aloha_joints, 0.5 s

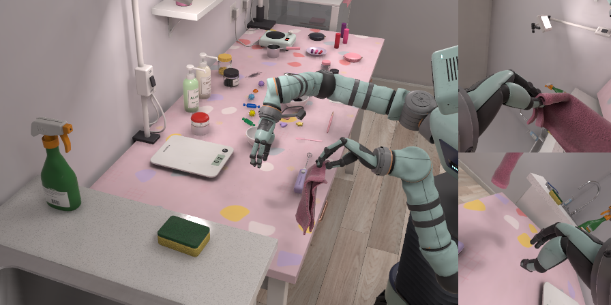R joints 108 74 -54 83 116 -71 16, 734 -219 98, 14 11 -98, 77 61 18, 36, tips 13 15 104, 18 64 105, 3 64 105. L joints 90 25 -10 108 36 -74 31, 715 32 247, 84 -26 -48, -37 39 -85, 0, tips 14 -30 106, 21 -43 106, 5 -41 106. Torso joints 16. Camera 1295 818 917, -34 -76 -56, -92 40 1
[1.573, 0.444, -0.173, 1.893, 0.632, -1.290, 0.540, 0.00, 0.014, -0.030, 0.106, 0.021, -0.043, 0.106, 0.005, -0.041, 0.106, 1.883, 1.296, -0.946, 1.448, 2.027, -1.241, 0.279, 0.44, 0.013, 0.015, 0.104, 0.018, 0.064, 0.105, 0.003, 0.064, 0.105, 0.016]

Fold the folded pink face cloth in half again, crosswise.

[1.621, 0.606, -0.070, 1.753, 0.817, -1.173, 0.398, 0.00, 0.015, -0.055, 0.097, 0.016, -0.029, 0.100, 0.004, -0.033, 0.102, 1.883, 1.296, -0.946, 1.447, 2.027, -1.241, 0.280, 0.45, 0.013, 0.015, 0.104, 0.018, 0.064, 0.105, 0.003, 0.064, 0.105, 0.016]
